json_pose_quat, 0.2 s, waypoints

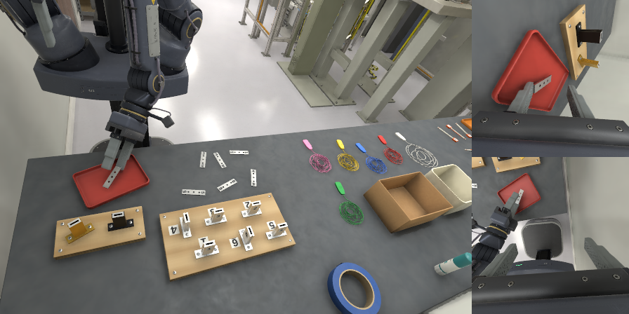R 427 -127 317, 0 0 -100, 0 -100 0, 110. L 495 3 44, 66 -38 -64, 56 -32 77, 55. Camera 930 92 575, -60 31 -73, 24 95 20
{"right": {"position": [0.427, -0.127, 0.317], "rotation": [0.000, -1.000, 0.000, 0.001], "gripper": 0.110}, "left": {"position": [0.495, 0.003, 0.044], "rotation": [0.366, 0.786, 0.452, 0.211], "gripper": 0.055}}

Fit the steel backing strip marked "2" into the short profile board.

{"left": {"position": [0.488, 0.007, 0.046]}}
